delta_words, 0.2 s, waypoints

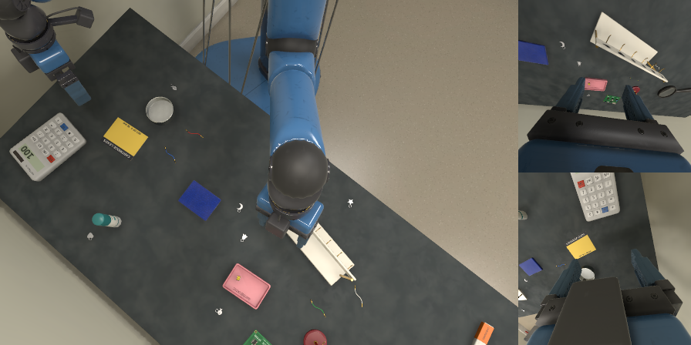R -380 680 322, -5 99 -14, -63 7 78, 94. L 47 668 27, -2 96 -30, 85 -14 -51, 68. Base. Camera 832, 0 98 19, 100 0 0

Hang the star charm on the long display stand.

R right 0 L right 23 up 2 away 10 tipaway 1 ccw 22 tipleft 7 close 33 B500500500
